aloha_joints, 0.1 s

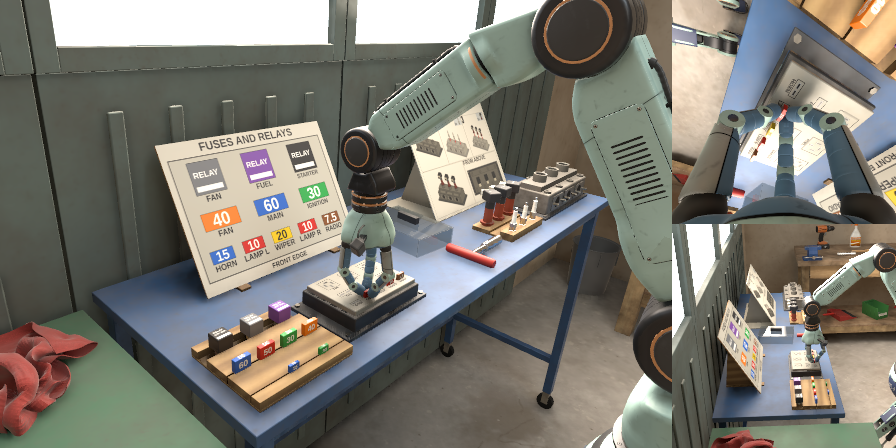R joints 10 14 105 2 53 4, 422 -78 62, -5 1 -100, 96 -27 -5, 6, tips 0 -13 146, 7 7 145, -7 7 145. Torso joints 186. Base. Camera 107 652 507, 43 -82 -38, -88 -48 4
[0.181, 0.245, 1.839, 0.042, 0.926, 0.066, 0.04, 0.000, -0.013, 0.146, 0.007, 0.007, 0.145, -0.007, 0.007, 0.145, 0.186, 0.000, 0.000, 0.000]

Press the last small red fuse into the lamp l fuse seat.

[0.181, 0.245, 1.840, 0.042, 0.927, 0.066, 0.08, 0.000, -0.015, 0.145, 0.010, 0.008, 0.144, -0.010, 0.008, 0.144, 0.186, 0.000, 0.000, 0.000]
